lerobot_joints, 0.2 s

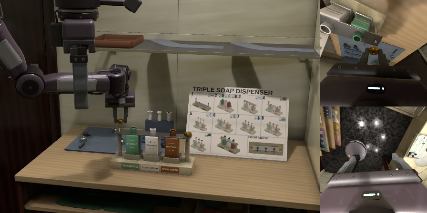R joints 1 134 -6 105 -72 42 109, 389 -469 537, 0 0 -100, 0 -100 0, 110. L joints 24 13 3 66 66 -80 12, 518 478 185, 2 34 -94, -100 8 0, 27. Torso joints 927. Base. Camera 402 -1206 721, 15 95 -28, 99 -16 1
{"right_j1.pos": 0.7, "right_j2.pos": 134.5, "right_j3.pos": -5.8, "right_j4.pos": 104.6, "right_j5.pos": -71.6, "right_j6.pos": 41.6, "right_j7.pos": 109.0, "right_grip.pos": 100, "left_j1.pos": 23.6, "left_j2.pos": 13.0, "left_j3.pos": 2.6, "left_j4.pos": 65.7, "left_j5.pos": 66.3, "left_j6.pos": -80.2, "left_j7.pos": 11.7, "left_grip.pos": 25, "t1.pos": 927.4, "forward.pos": 0.0, "left.pos": 0.0, "turn_left.pos": 0.0}

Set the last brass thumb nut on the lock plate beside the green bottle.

{"right_j1.pos": -0.1, "right_j2.pos": 134.6, "right_j3.pos": -5.2, "right_j4.pos": 104.3, "right_j5.pos": -71.4, "right_j6.pos": 41.7, "right_j7.pos": 109.2, "right_grip.pos": 100, "left_j1.pos": 24.1, "left_j2.pos": 12.8, "left_j3.pos": 2.9, "left_j4.pos": 64.9, "left_j5.pos": 65.8, "left_j6.pos": -79.8, "left_j7.pos": 11.9, "left_grip.pos": 21, "t1.pos": 927.5, "forward.pos": -0.8, "left.pos": -0.7, "turn_left.pos": 0.0}
